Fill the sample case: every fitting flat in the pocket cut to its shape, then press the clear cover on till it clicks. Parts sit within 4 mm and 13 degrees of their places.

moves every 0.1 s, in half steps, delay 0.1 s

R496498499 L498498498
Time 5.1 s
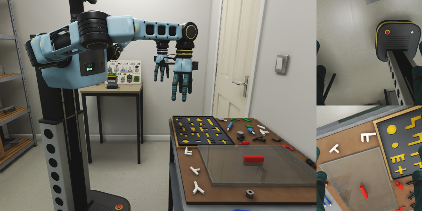C517 R524545436500600500531500595112t519434631i519566631m481566631r481434631e453492405 L507546542500600500469500405112t519566631i519434631m481434631r481566631e461475601

B500499502
B502498508
R498500498 B504496516
B505494523
B507492531
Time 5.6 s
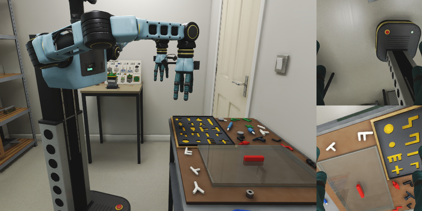C517 R526545439500600500528500596112t519434631i519566631m481566631r481434631e456492406 L506546544500600500472500404112t519566631i519434631m481434631r481566631e459474601

B509490539
B511488546
B512487552
B513485558
B515484563
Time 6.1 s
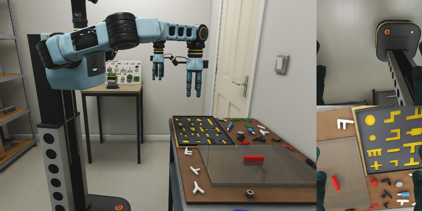C517 R538545454500600500511500599112t519434631i519566631m481566631r481434631e473492409 L501546554500600500488500401112t519566631i519434631m481434631r481566631e446474603

B516483568
B517482573
B518481577
B519480580
B520480582
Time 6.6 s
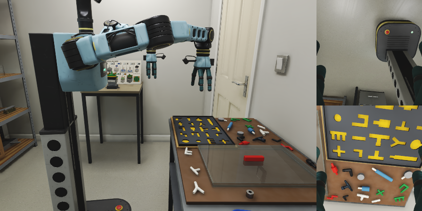C517 R552545481500600500485500599112t519434631i519566631m481566631r481434631e499492421 L489546568500600500515500401112t519566631i519434631m481434631r481566631e423475601

B520479583
B520479584
B520479585
B520479584
B520480582
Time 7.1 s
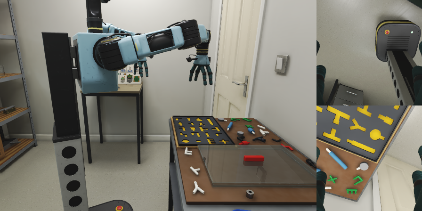C517 R557545517500600500455500589112t519434631i519566631m481566631r481434631e526492443 L471546580500600500545500411112t519566631i519434631m481434631r481566631e398475591

B519480580
L498500498 B518481577
B517482573
B517483569
B515484565
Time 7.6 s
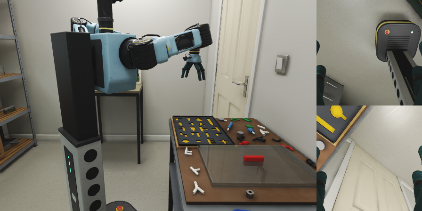C517 R552545550500600500431500573112t519434631i519566631m481566631r481434631e544492471 L451546586500600500569500427112t519566631i519434631m481434631r481566631e378475575

B514485559
B512486553
B511488546
B509490539
R499498496 B507492532
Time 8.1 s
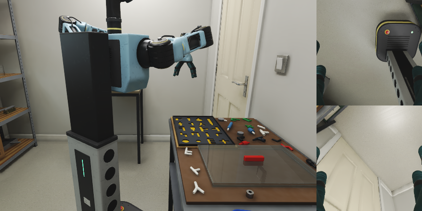C517 R544545572500600500418500557112t519434631i519566631m481566631r481434631e551492494 L437546586500600500582500443112t519566631i519434631m481434631r481566631e368475560

B505494525
B504496517
B502497509
hold
hold
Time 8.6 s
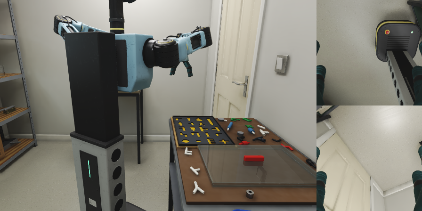C517 R539545579500600500414500551112t519434631i519566631m481566631r481434631e553492503 L432546586500600500586500449112t519566631i519434631m481434631r481566631e364475554

hold
hold
hold
R504500489500494500500
R510502478498486500500
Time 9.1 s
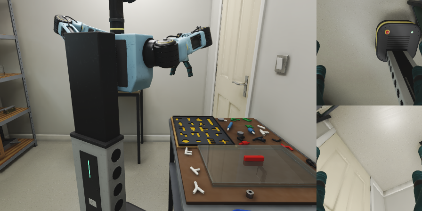C517 R539545578500600500414500551112t519434631i519566631m481566631r481434631e553492503 L432546586500600500586500448112t519566631i519434631m481434631r481566631e364475554

R518504460498474502500
R527506443496460503500
R534508425494446503500
R543510409492434501500
R549512394490424502500
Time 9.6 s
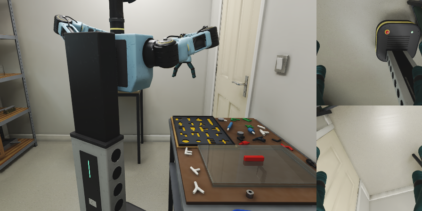C517 R544547569499600498404500529112t519434631i519566631m481566631r481434631e559492496 L432546586500600500586500448112t519566631i519434631m481434631r481566631e364475554

R553514385490416500500
R554516379488412500500
R556516377487410498500
R556516377487410498500
R556516377489408496500
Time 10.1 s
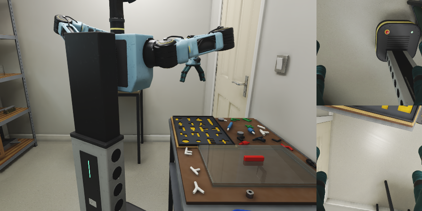C517 R554550546503600492404501471112t519434631i519566631m481566631r481434631e571494478 L433546585500600500586500448112t519566631i519434631m481434631r481566631e364475554

R556516375489408494500
R554516375488408492500
R554516375490410492500
R554516377492410491500
R551516382492414491500
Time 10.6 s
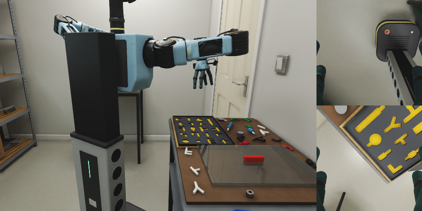C517 R566553521514599491441501419112t519434631i519566631m481566631r481434631e577499455 L433546585500600500586500448112t519566631i519434631m481434631r481566631e364475554

R548514390494422491500
R541512406494432491500
R533508423497444492500
R523506443497460494500
R516504461497472496500
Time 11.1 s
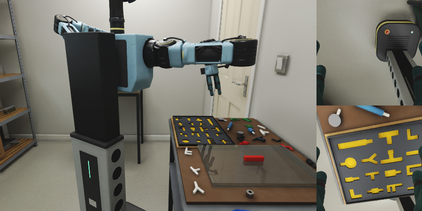C517 R574556502522597498487501401112t519434631i519566631m481566631r481434631e574506429 L433546585500600500586500448112t519566631i519434631m481434631r481566631e365475554

R508502476
R504502487500492498500
hold
hold
R498498498
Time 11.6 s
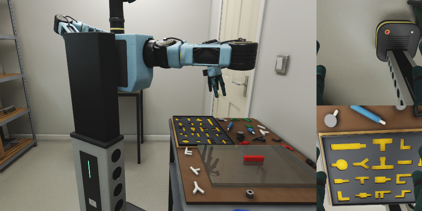C517 R576556498524597499497500400112t519434631i519566631m481566631r481434631e571509422 L433546585500600500586500448112t519566631i519434631m481434631r481566631e365474554

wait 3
R498498498
hold
hold
R507498491500494502500
R515498481500486502500
R533496466499474504500
R548494449499462506500e464530445
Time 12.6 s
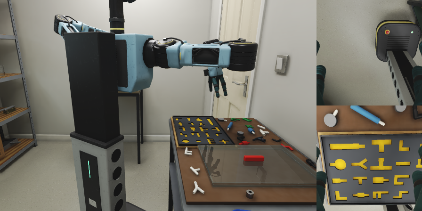C517 R577556496523597500501500400112t519434631i519566631m481566631r481434631e570509421 L433546586500600500586500448112t519566631i519434631m481434631r481566631e365474554

R567494432498448511500
R581494419498436513500
R595494406494424513500
R604492399492418514500e465524461
R610490394492414512500e478514477
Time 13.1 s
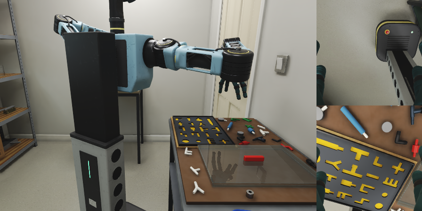C517 R592555482513599506541500409112t519434631i519566631m481566631r481434631e561516409 L433546585500600500586500448112t519566631i519434631m481434631r481566631e365474554

R611492392490412512500e490506490
R606492396490416510500e502496502
R597492404489422506500e512492512
R582492421489432504500
R568492435490444502500
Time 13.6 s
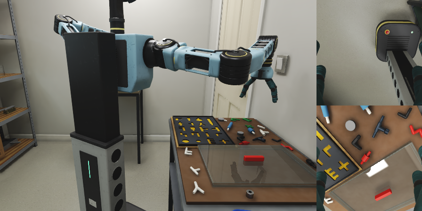C517 R614554461502600505584501446112t519434631i519566631m481566631r481434631e559517406 L433546585500600500586500448112t519566631i519434631m481434631r481566631e365475554

R548494451490458502500
R533494466494472499500
R517496481496484499500
R508496490498492498500
hold
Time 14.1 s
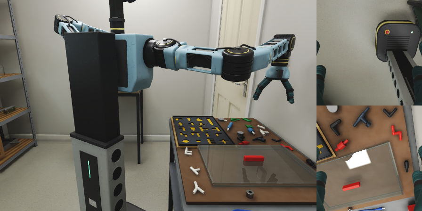C517 R622553453500600500595501468112t519434631i519566631m481566631r481434631e562515409 L433546585500600500586500448112t519566631i519434631m481434631r481566631e365474554

hold
hold
hold
R495510509498498500500t500512500i500488500m500488500r500512500
R493524519496496501500
R492544536492492501500t500511500i500489500m500489500r500511500
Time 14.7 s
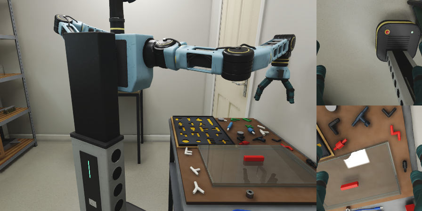C517 R622554453500600499595500469103t519441632i519560632m481560632r481440632e562515409 L433546585500600500586500448112t519566631i519434631m481434631r481566631e365474554

R491564552488488502500t500510499i500490499m500490499r500510499
R488586571481482505500t500511500i500490500m500490500r500510500
R486604586475476506500t500511500i500489500m500489500r500511500
R486612594468472505500t500512500i500489500m500489500r500511500
R485610592466468504500t500511500i500489500m500489500r500511500
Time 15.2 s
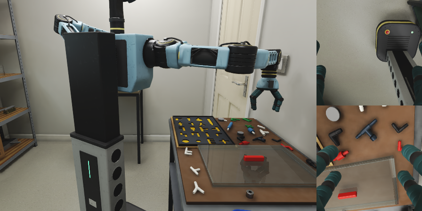C517 R621569466497599487598500480070t519458631i519544631m481544631r481456631e568511417 L433546585500600500586500448112t519566631i519434631m481434631r481566631e365474554

R487598579468470501500t500512500i500489500m500489500r500511500
R489584563474474500500t500512500i500488500m500488500r500512500
R491564542482480501500t500505500i500488500m500488500r500512500e520502578
R492546526490488500500t500505500i500495500m500495500r500505500e513500555
R494526511t500501499i500498499m500498499r500502499
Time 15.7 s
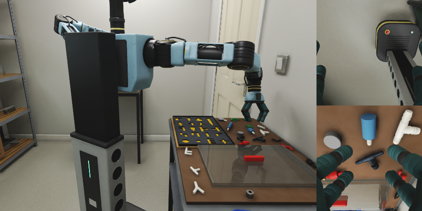C517 R619588479499594467600500498038t519473631i519528632m481528632r481472632e576510438 L433546586500600500586500448112t519566631i519434631m481434631r481566631e365474554

R497512505t500507499i500493498m500493498r500507498
Rt500501500i500499500m500499500r500501500
Rt500504499i500492498m500492498r500508498
Rt500498501i500500501m500500501r500500501
hold
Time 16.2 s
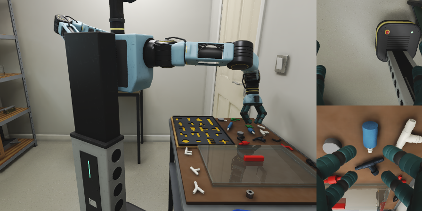C517 R619590480500594466600500500028t519478630i519522630m481522630r481478630e577510442 L433546585500600500586500448112t519566631i519434631m481434631r481566631e364475554

R499502496
R499512492t500499500i500501500m500501500r500499500
R500524488
R500534486
R500538486
R498536490
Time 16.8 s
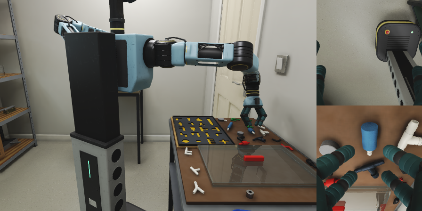C517 R619593479500594466600500500032t519476631i519524631m481524631r481476631e577511442 L433546585500600500586500448112t519566631i519434631m481434631r481566631e364475554

R499532494
R497522496
R498514498
R498506498
hold
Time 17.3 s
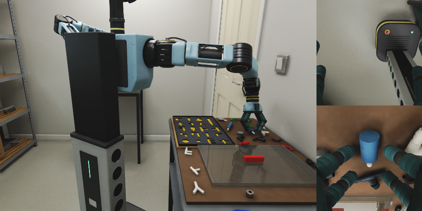C517 R619600478500594466600500500032t519476631i519524631m481524631r481476631e577512443 L433546585500600500586500448112t519566631i519434631m481434631r481566631e364475554

hold
hold
Rt500511500i500489500m500489500r500511500
Rt500504499i500496499m500496499r500505499
Rt500504500i500497500m500497500r500503500
Rt500505500i500495500m500495500r500505500
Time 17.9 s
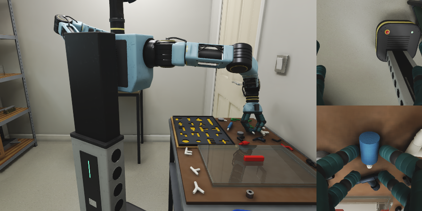C517 R619600478500594466600500500021t519482631i519518631m481518631r481482631e577512443 L433546585500600500586500448112t519566631i519434631m481434631r481566631e364475554

Rt500505500i500496500m500496500r500504500
Rt500501500i500501500m500496500r500504500
Rt500503498i500495498m500498499r500502499
Rt500506497i500490496m500494497r500506497
Rt500509496i500485494m500489495r500511495
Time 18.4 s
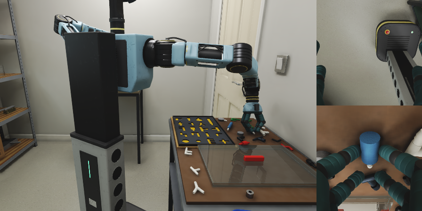C517 R619600478500594466600500500019t519484631i519519631m481514631r481486631e577512443 L433546585500600500586500448112t519566631i519434631m481434631r481566631e365475554

Rt500508497i500485495m500491496r500509496
hold
R498494498m500497499
R498488498r500502499
R498480498
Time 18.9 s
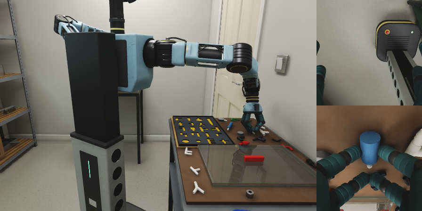C517 R619600478500594466600500500016t519485630i519517631m481507627r481493627e577512443 L433546585500600500586500448112t519566631i519434631m481434631r481566631e364475554

R498472498
R494466499
R482456501
R464446502
R436444505
